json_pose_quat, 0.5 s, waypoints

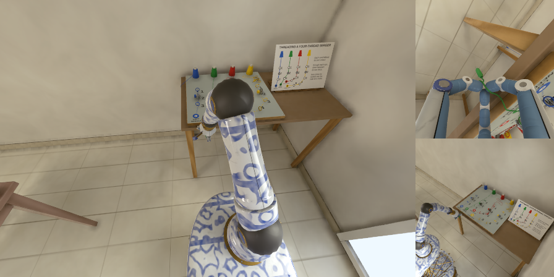R 608 82 743, 47 2 -88, 88 9 47, 5, tips 0 -13 132, 9 5 132, -8 5 132. Base. Head -6 51. Camera 15 143 1430, 62 -7 -78, -11 -99 0
{"arm": {"position": [0.608, 0.082, 0.743], "rotation": [0.172, 0.654, 0.717, 0.170], "gripper": 0.005, "thumb": [0.000, -0.013, 0.132], "index": [0.009, 0.005, 0.132], "middle": [-0.008, 0.005, 0.132]}, "base": [0.000, 0.000, 0.000], "head": [-0.113, 0.897]}

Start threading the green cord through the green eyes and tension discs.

{"arm": {"position": [0.607, 0.082, 0.743], "gripper": 0.030, "thumb": [0.000, -0.023, 0.133], "index": [0.020, 0.011, 0.133], "middle": [-0.020, 0.011, 0.132]}, "head": [-0.111, 0.897]}
